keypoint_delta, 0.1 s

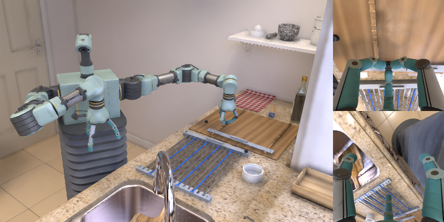R -270 686 1185, 0 100 0, 24 0 97, 142, tips 0 -82 147, 71 41 147, -71 41 147. L 351 809 1603, 0 100 0, 99 0 -10, 12, tips 0 13 132, 12 -8 132, -13 -7 132. Base. Camera 1128, 1 42 91, 100 -2 0

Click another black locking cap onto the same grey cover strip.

R500500500i500500500m500500500 L424498492488501502512500498t500482485i476515476m525514476 B500500500
